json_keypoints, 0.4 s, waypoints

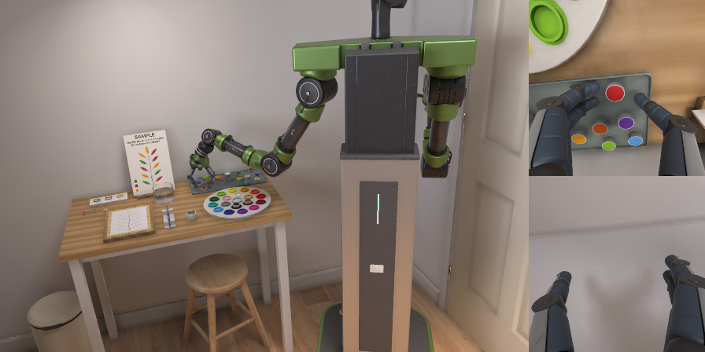R 618 -221 1156, 99 0 -13, 13 0 99, 126, tips 0 -75 146, 12 74 147, -12 74 147. L 274 786 837, 0 0 -100, -26 97 0, 48, tips 0 33 145, 12 -32 146, -12 -32 147. Base. Camera -1658 30 1746, 89 21 -40, 20 -98 -7
{"right": {"points": [499.1, -220.6, 1171.1, 609.0, -220.8, 1083.6, 627.3, -221.1, 1228.5], "thumb": [0.0, -75.0, 145.5], "index": [11.5, 73.7, 146.7], "middle": [-11.5, 73.7, 146.7]}, "left": {"points": [273.9, 786.1, 957.3, 265.1, 819.3, 837.3, 282.9, 753.3, 837.2], "thumb": [0.0, 33.4, 145.4], "index": [11.5, -31.9, 146.4], "middle": [-11.5, -32.3, 146.6]}, "base": [0.0, 0.0, 0.000]}

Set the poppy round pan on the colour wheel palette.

{"right": {"points": [499.3, -220.4, 1170.9, 609.2, -220.5, 1083.4, 627.5, -220.9, 1228.4], "thumb": [0.0, -74.8, 145.6], "index": [11.5, 73.6, 146.8], "middle": [-11.5, 73.6, 146.8]}, "left": {"points": [275.7, 785.3, 941.7, 270.1, 806.6, 821.7, 281.5, 764.3, 821.6], "thumb": [0.0, 21.4, 145.4], "index": [11.5, -19.9, 146.4], "middle": [-11.5, -20.3, 146.6]}, "base": [0.0, 0.1, 0.000]}
